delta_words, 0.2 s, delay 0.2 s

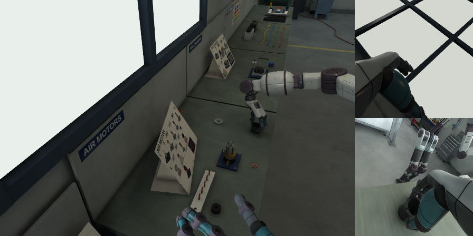R 468 958 1261, 1 100 1, 37 1 -93, 50, tips 21 19 153, 34 90 154, 9 89 154. L 64 402 280, -51 -17 84, 75 39 53, 119, tips 21 13 152, 30 -130 154, 6 -130 154. Base. Camera 1003, -1 58 82, 100 2 0

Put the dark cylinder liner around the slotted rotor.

R left 3 up 23 near 4 cw 6 close 15t502528495i498485497m500487496 L right 0 B500500500
